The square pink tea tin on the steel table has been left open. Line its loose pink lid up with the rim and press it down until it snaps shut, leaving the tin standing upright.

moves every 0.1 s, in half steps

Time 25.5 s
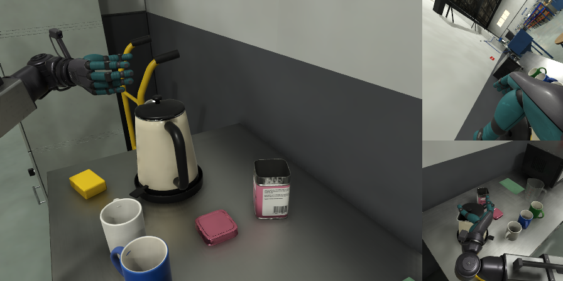C528 R453546430598494520519497402093t515490622i521603619m504605623r487605619l472601598e391557424

R501498496
R522494496494494498500
R555488495483486495500
R576486490477480494500
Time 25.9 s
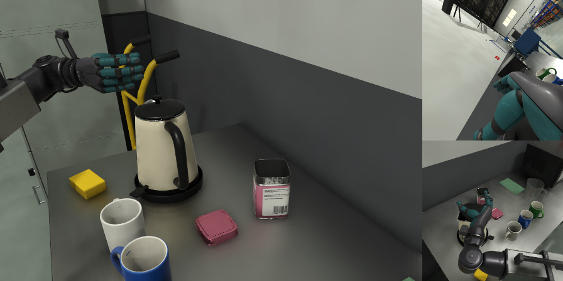C528 R458545430597494524524491403093t515490622i521603619m504605623r487605619l472602598e394558421

R576486482473476492500
R570488474473474492500
R563488468473472492500
R560490465475472493500
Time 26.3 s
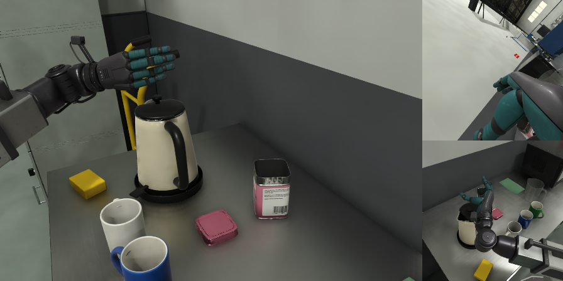C528 R474542426589496545542470414093t515490622i521603619m504605623r487605619l472602598e405560407

R558494464475474493500
R555498466474474491500
R556500464472474490500
R556506464474476491500
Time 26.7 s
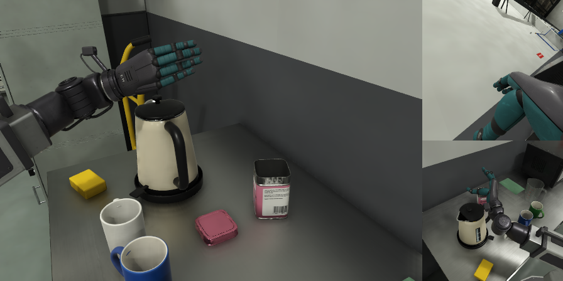C528 R484542421581500559552454428093t515490622i521603619m504605623r487605619l472602598e415562390

R560510465474476491500
R564514464471476492500
R570520464471476494500
R573526462469476498500
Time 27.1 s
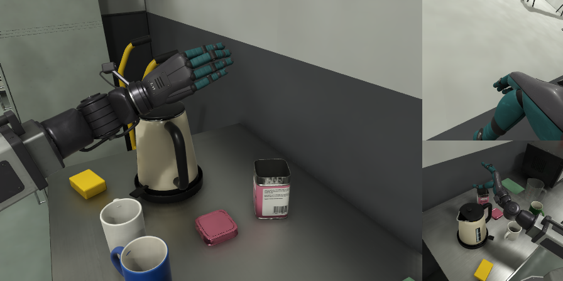C528 R498546414568511572561437452093t515490622i521603619m504605623r487605619l472602598e428564375

R573532462469478500500
R567536463470480504500
R560538465468482510500
R545536465468484512500
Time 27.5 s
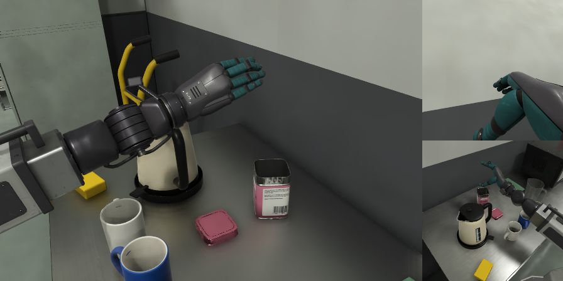C528 R511554408556530577569431477093t515490622i521603619m504605623r487605619l472602598e442564362

R530536467468486512500
R518538466469490514500
R508540465467490516500
R497542466466492517500
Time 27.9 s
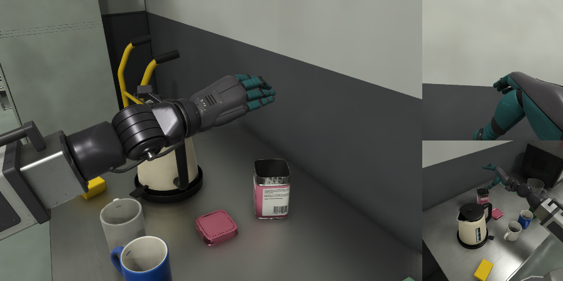C528 R513561402547549573575434496093t515490622i521603619m504605623r487605619l472602598e448561354

R486542467466492517500
R478542469466492517500
R473544470465494519500
R469550469465494519500
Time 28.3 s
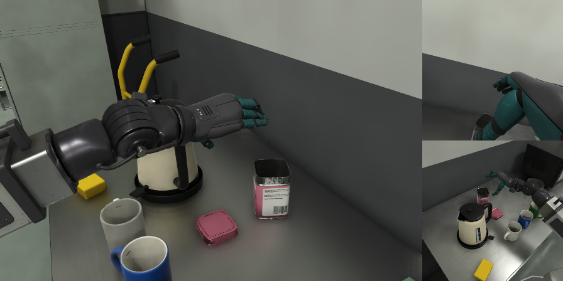C528 R507573395534574558584448517093t515490622i521603619m504605623r487605619l472602598e446558349

R467554470465494519500
R466558472467492520500
R465564476467492520500
R469570477467492520500
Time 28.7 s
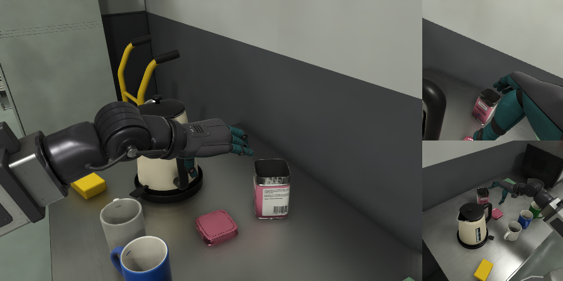C528 R499587389520589540588466532093t515490622i521603619m504605623r487605619l472602598e444557347

R476578483467492522500
R485588487469490522500
R496598493471490523500
R503596497475490522500
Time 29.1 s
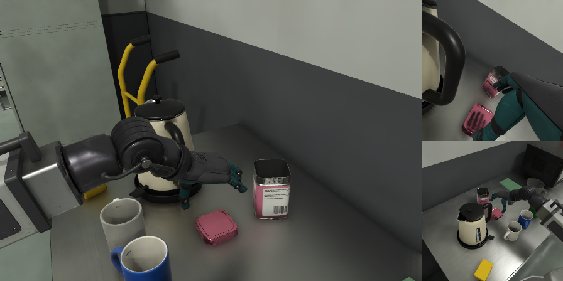C528 R496606387503598521590488543093t515490622i521603619m504605623r487605619l472602598e447563350

R510588501480492519500
R510564503488494513500
R506530502
hold
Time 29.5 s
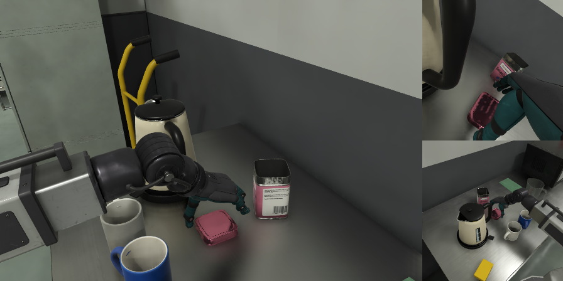C528 R497617387495599514588498547093t515490622i521603619m504605623r487605619l472602598e454571354

R501498496498500499500
hold
R501500498500500500500
hold
R501502498t500501500i500499500m500499500r500499500l500499501
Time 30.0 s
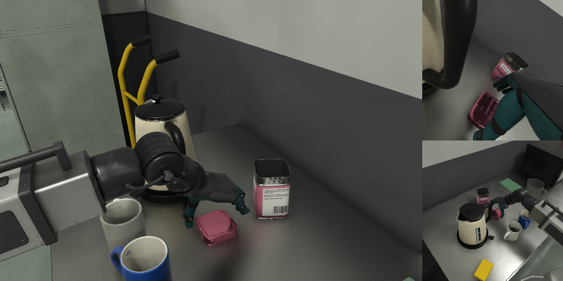C528 R497617387495599513588498547093t515490622i521603619m504605623r487605619l472602598e453570354

R501518498500498500500t500505500i500496501m500495500r500495500l500497502
R499538498t500508500i500493502m500492500r500492500l500494503
R499538496500498500500t500510500i500491503m500489500r500490500l500493504
R501524496t500511500m500489500r500490500l500492504
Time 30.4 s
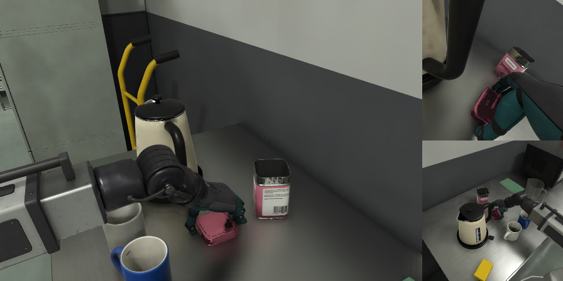C528 R496624387495599513588498548081t515499622i521596621m504595623r488596620l472595602e453575354

R501510498t500511500i500494501m500489500r500489500l501493503
R501502498t500501500i500501500m500499500r500495500
Rt500513501i500495501m500498500r500499500l500499500
Rt501527499i499488502m500494500r500498500
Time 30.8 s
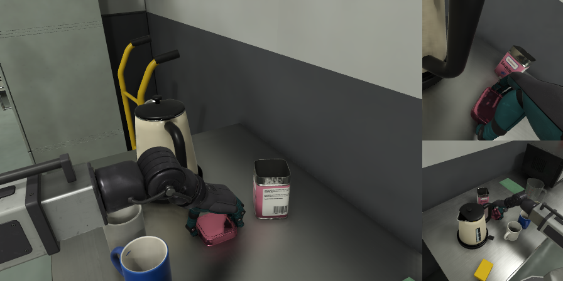C528 R496624387495599513588499548078t515500622i521594622m504593623r487592619l472590604e454576354

R501500498t502539495i499481502m500490500r500496500
R501486498
R502464499t502538494i499481502m501488499r501495500l500499501
R504440499503508497500r501494501
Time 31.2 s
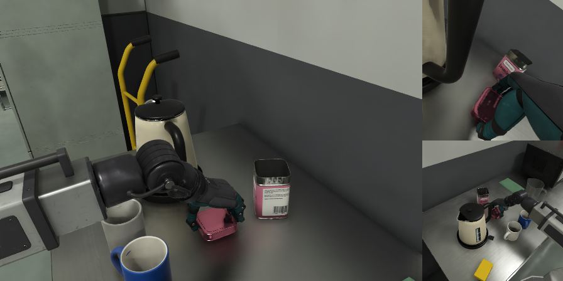C528 R497619387495599513588498548076t516502622i521594622m504593623r487592619l472590604e453573354

R508424500507516496500t501537494
R515412504510520494500
R526408509510522494500
R539410515510524494500r500496500
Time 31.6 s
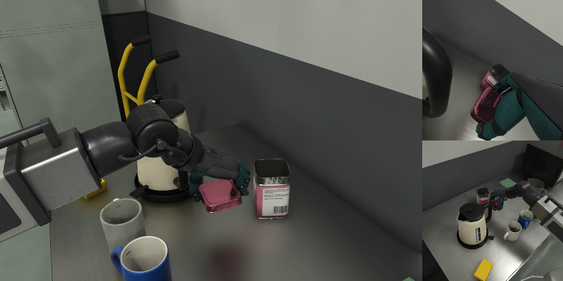C528 R501601389501598519594492533076t516502623i521594622m504592623r487591620l472589604e452561355

R550418520510524494500
R565432527510524493500
R576448532510524493500
R580472535510524494500
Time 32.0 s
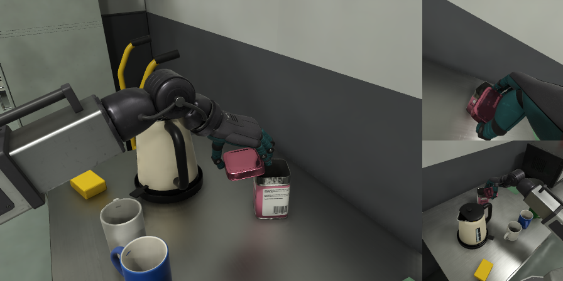C528 R515588395509596525598486516076t516502623i521594622m504592623r487592620l472589604e460550363

R578492534508522494500
R565510529508518494500t500538494r501495500
R547518519505514495500
R527514508503508497500
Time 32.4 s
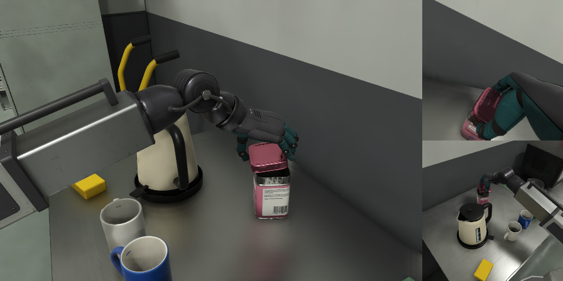C528 R527590401515595528599483503076t515502623i521593622m504592623r487592619l472589604e470552371

R510506501
hold
hold
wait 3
R504500495
